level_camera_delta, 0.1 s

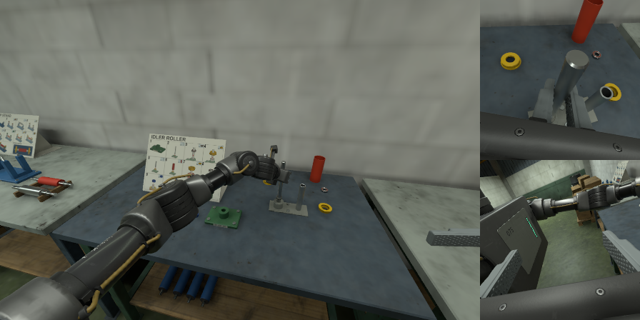R 280 213 118, -99 7 8, 9 14 99, 110. L 180 422 652, 50 56 65, 79 0 -61, 16. Base. Head 9 28. Camera 591, 0 47 88, 100 0 0

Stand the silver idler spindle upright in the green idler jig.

R500500498500500500500 L492453496501500500484
